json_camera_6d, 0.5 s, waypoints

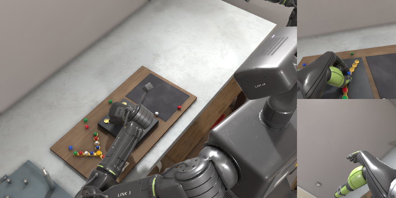R 263 -332 1043, -92 27 -29, -39 -76 52, 96, tips 15 -12 123, 21 106 124, 4 106 125, -13 107 122, -28 104 102. L -81 56 1294, 18 24 95, 92 31 -25, 2, tips 15 -34 124, 16 -58 126, 7 -43 67, -10 -42 60, -22 -40 54. Camera 1093, 0 -63 -78
{"right": {"position": [0.263, -0.332, 1.043], "rotation": [0.084, -0.592, -0.802, -0.387, -0.761, 0.521], "gripper": 0.096, "thumb": [0.015, -0.012, 0.123], "index": [0.021, 0.106, 0.124], "middle": [0.004, 0.106, 0.125], "ring": [-0.013, 0.107, 0.122], "little": [-0.028, 0.104, 0.102]}, "left": {"position": [-0.081, 0.056, 1.294], "rotation": [0.357, -0.920, 0.163, 0.917, 0.311, -0.251], "gripper": 0.002, "thumb": [0.015, -0.034, 0.124], "index": [0.016, -0.058, 0.126], "middle": [0.007, -0.043, 0.067], "ring": [-0.010, -0.042, 0.060], "little": [-0.022, -0.040, 0.054]}}

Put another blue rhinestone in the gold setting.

{"right": {"position": [0.263, -0.332, 1.043], "rotation": [0.084, -0.591, -0.802, -0.387, -0.761, 0.520], "gripper": 0.096, "thumb": [0.015, -0.012, 0.123], "index": [0.021, 0.106, 0.124], "middle": [0.004, 0.106, 0.125], "ring": [-0.013, 0.107, 0.122], "little": [-0.028, 0.104, 0.102]}, "left": {"position": [-0.081, 0.056, 1.294], "rotation": [0.357, -0.920, 0.162, 0.917, 0.311, -0.251], "gripper": 0.007, "thumb": [0.015, -0.030, 0.124], "index": [0.016, -0.061, 0.126], "middle": [0.007, -0.043, 0.066], "ring": [-0.010, -0.041, 0.059], "little": [-0.021, -0.040, 0.054]}}
